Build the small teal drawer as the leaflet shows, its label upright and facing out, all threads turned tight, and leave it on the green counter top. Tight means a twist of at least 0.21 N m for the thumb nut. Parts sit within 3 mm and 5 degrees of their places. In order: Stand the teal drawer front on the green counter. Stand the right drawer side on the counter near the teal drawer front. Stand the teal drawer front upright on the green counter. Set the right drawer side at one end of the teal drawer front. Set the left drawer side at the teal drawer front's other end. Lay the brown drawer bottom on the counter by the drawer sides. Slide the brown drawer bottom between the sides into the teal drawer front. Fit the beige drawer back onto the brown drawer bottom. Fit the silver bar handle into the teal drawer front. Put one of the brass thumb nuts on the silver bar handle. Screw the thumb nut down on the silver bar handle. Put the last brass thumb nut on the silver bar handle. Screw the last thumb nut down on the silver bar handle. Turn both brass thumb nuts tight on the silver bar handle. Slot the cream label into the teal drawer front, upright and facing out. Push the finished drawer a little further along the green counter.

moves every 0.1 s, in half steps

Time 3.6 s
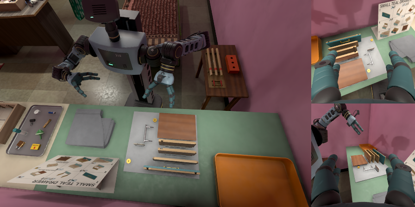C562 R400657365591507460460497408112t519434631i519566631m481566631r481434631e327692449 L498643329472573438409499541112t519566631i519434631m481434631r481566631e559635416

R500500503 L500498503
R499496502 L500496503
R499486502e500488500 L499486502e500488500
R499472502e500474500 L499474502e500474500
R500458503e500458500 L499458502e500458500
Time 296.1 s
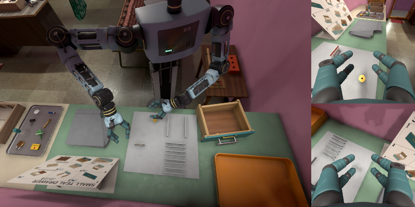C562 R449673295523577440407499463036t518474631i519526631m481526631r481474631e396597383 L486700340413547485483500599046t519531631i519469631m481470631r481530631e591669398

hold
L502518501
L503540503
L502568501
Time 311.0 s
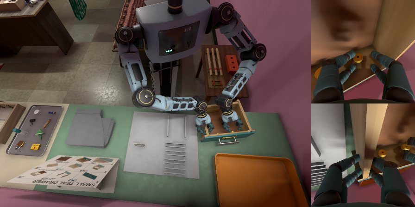C562 R566715312529586459596472510008t519488630i519512631m481516631r481492630e480637329 L611718317545579458589455510032t519524631i519476631m481475632r481525631e627645398

L497496503498482514500t500494500i500505500m500506500r500494500
Rt500522488m500462474 L498494506494468526500t500494500i500505500m500506500r500494500
L498494506492456535500i500505500m500505500
L498492509487446544500t500498499i500502499m500503499r500497499e508498512
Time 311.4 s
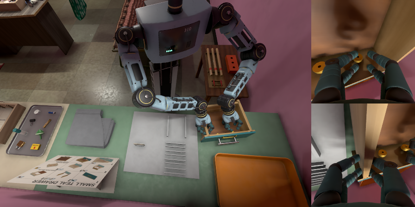C562 R566715312529586459596472510008t519488630i519512631m481516631r481492630e480637329 L611717318541583462591466524018t519516631i519482631m481483631r481516631e628645399

L498492509482440550500t500495498i500507498m500508497r500492497
L498492512476438550500t500499500i500502500m500501500r500499500
L498492512473436551500
L496492507473436548500t500502501m500498501r500503501
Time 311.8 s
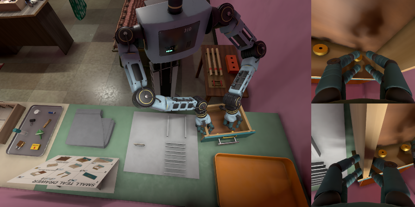C562 R566715312529586459596472510008t519488630i519512631m481516631r481492630e480637329 L610717319529589464582496557012t519514631i519485630m481486631r481513631e630645403

L499494502474434549500
L498496496479434550500
L501498493482434553500
L499500492482436553500
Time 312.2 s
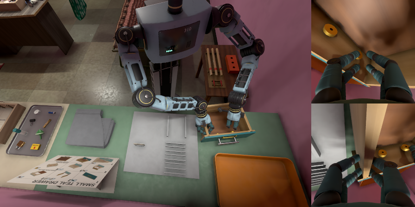C562 R566715312529586459596472510008t519488630i519512631m481516631r481492630e480637329 L610716319518590461552525582014t519515631i519485631m481485631r481515631e630647408

L501500490479436553500
L499500492476440548500
L499498492474444541500
L498498493476454532500
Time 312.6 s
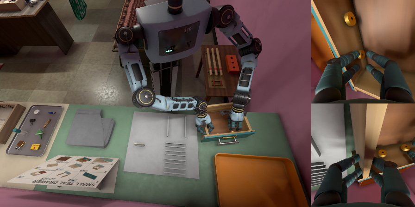C562 R566715312529586459596472510008t519488630i519512631m481516631r481492630e480637329 L610716317508589455515543589014t519515631i519485631m481485631r481515631e630649413

L498498496482466524500
L498500499488480514500
hold
hold
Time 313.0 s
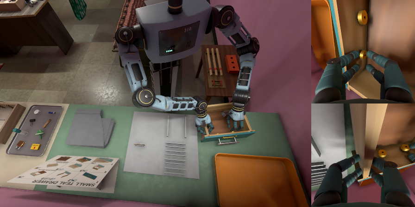C562 R566715312529586459596472510008t519488630i519512631m481516631r481492630e480637329 L610717316506585448492552585014t519515631i519485631m481485631r481515631e629650416

hold
Rt500522489m500462473r500533477 L496496502500500500500
hold
hold
L499498502
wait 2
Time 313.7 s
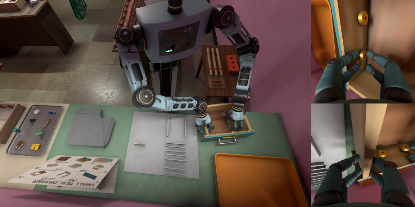C562 R566715312529586459596472510008t519488630i519512631m481515631r481491630e480637329 L610716316505585448492553585014t519515631i519485631m481485631r481515631e629650416

L531500500
L561506499
L561522499
L536536501
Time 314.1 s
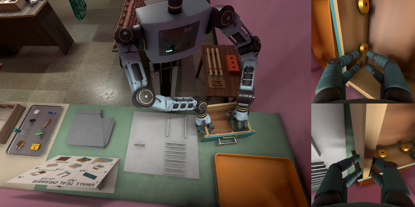C562 R566715312529586459596472510008t518488630i519512631m481515631r481491630e480637329 L617718316505585448492552585014t519515631i519485631m481485631r481515631e630648416

L497530500e492508491
L472514500
L459504499
L453504500
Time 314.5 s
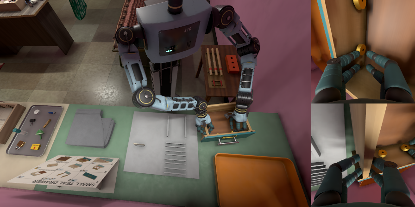C562 R566715312529586459596472510008t518488630i519512631m481515631r481491630e480637329 L617722315505585448492553585014t519515631i519485631m481485631r481515631e629650415

L453506500
L454504498
L454496498
L453492500
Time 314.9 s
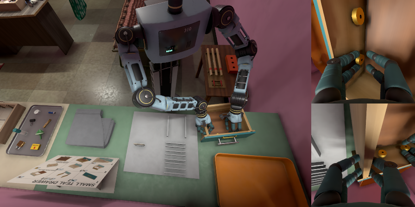C562 R566715312529586459596472510008t518488630i519512631m481515631r481491630e480637329 L609722315506585448492553585014t519515631i519485631m481485631r481515631e627652414

L449496499
L450500497
L467482499
L494460500
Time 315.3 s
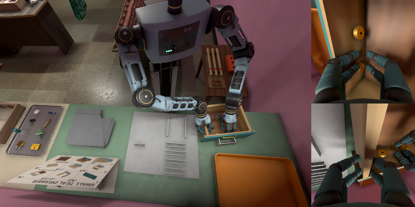C562 R566715312529586459596472510008t518488630i519512631m481515631r481491630e480637329 L601721314506585448492552585014t519515631i519485631m481484631r481515631e624655413

L533454504
L566466506
L590488508
L596506507
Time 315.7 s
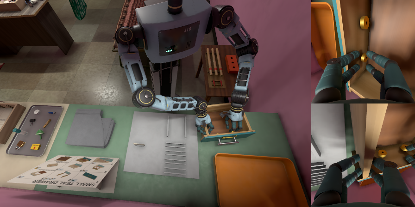C562 R566715312529586459596472510008t518488630i519512631m481515631r481491630e480637329 L610716315505585448492552585014t519515631i519485631m481485631r481515631e629650415

L573526506
L537540505
L497532503
L472516500
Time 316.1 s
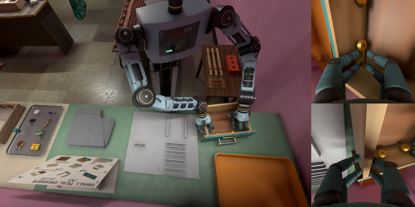C562 R566715312529586459596472510008t518488630i519512631m481515631r481491630e480637329 L619720316505585448492552585014t519515631i519485631m481485631r481515631e630649416

L459506499
L453504500
L452506499
L453502497
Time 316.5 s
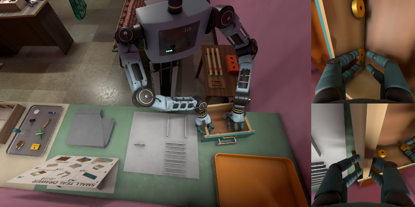C562 R566715312529586459596472510008t518488630i519512631m481515631r481491630e480637329 L612722315505585448492553585015t519515631i519483631m481485631r481515631e627652415

L453496497i500502500e487510487
L453492500
L448496500
L449500499
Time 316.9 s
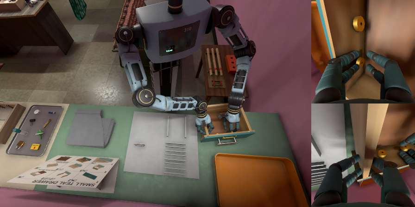C562 R566715312529586458596472510008t518488630i519512631m481515631r481491630e480637329 L605722315506585448492553585014t519515631i519485631m481483631r481515631e625654414

L467482499m500502500
L494460500
L534454503
L566468506
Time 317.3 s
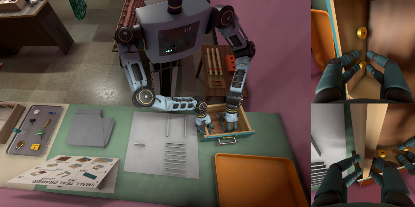C562 R566715312529586459596472510008t518488630i519512631m481515631r481491630e480637329 L602718314506585448492553585013t519515631i519485631m481485631r481515631e626653413

L590488508
L596506507
L573526506
L537540505
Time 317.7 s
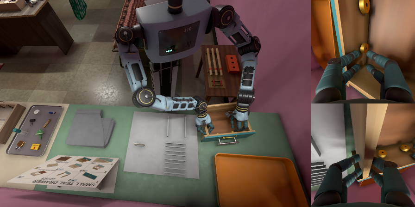C562 R566715312529586459596472510008t518488630i519512631m481515631r481491630e480637329 L618718315505585448492552585013t519515631i519485631m481485631r481515631e630649416

Rt500521490i500463472m500462473r500533478 L496532502
L470516498
L459504499
L452506499
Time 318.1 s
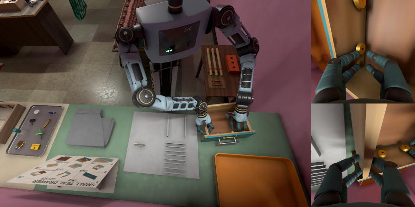C562 R567715312529586459596472510008t518487630i519512630m481515631r481491630e480637329 L616721315505585448492553585014t519515631i519485631m481485631r481515631e628651416

L452506499
L452504499i500501500
L452496499
L456490500
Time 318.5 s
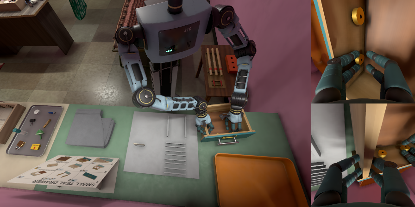C562 R566715312529586459596472510008t518487630i519512630m481515630r481491630e480637329 L609722315506585448492553585014t519515631i519485631m481485631r481515631e626653414

L463492500
hold
hold
hold
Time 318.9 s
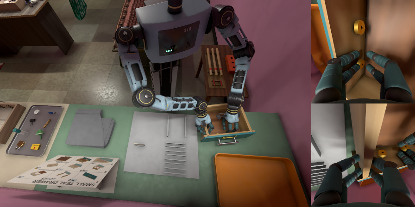C562 R566715312529586459596472510008t518487630i519512630m481515630r481491630e480637329 L605721315506585448492553585014t519515631i519485631m481485631r481515631e625654414

hold
L482504500
L469502500
L473484501e498500493
